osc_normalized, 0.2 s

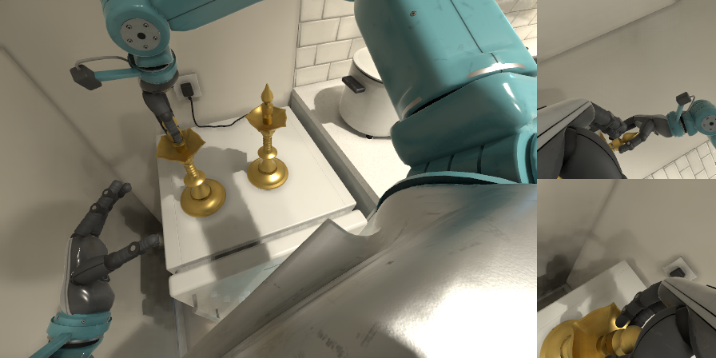R 495 -142 255, -25 5 -97, 95 -19 -26, 33, tips 15 23 124, 24 71 125, 6 71 125. L 347 -6 278, 0 -94 35, -100 0 0, 96, tips 15 12 123, 21 -106 124, 4 -106 125. Base. Head -43 53. Camera 104 -50 561, 44 -40 -80, -68 -74 0

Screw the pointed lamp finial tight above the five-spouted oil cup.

[-0.006, 0.001, -0.002, 0.006, 0.010, 0.645, 0.31, 0.000, 0.000, 0.000, 0.000, 0.000, 0.000, 0.000, 0.000, 0.000, 0.000, 0.000, 0.000, 0.000, 0.000, 0.000, -1.00, 0.000, 0.000, 0.000, 0.000, 0.000, 0.000, 0.000, 0.000, 0.000, 0.000, 0.000, 0.000, 0.000, 0.000]
